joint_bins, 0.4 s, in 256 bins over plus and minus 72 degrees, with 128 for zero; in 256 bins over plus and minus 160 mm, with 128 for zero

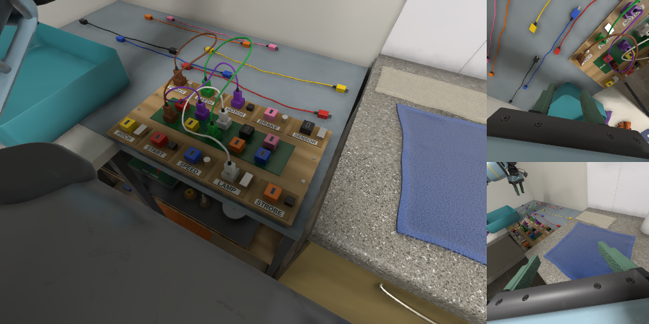R joints 95 111 -55 127 -31 41 -51, 413 -354 1100, 59 70 -40, 77 -64 1, 110. L joints 142 29 -102 38 86 -114 -61, 623 435 1095, -14 28 -95, -90 -44 0, 48. Torso joints 368. Base. Head 28 55. Camera 192 33 1258, 51 27 -82, 47 -88 0

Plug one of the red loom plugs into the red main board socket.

128 128 128 128 128 128 128 255 118 131 109 158 106 148 118 111 128 128 128 128 128 128
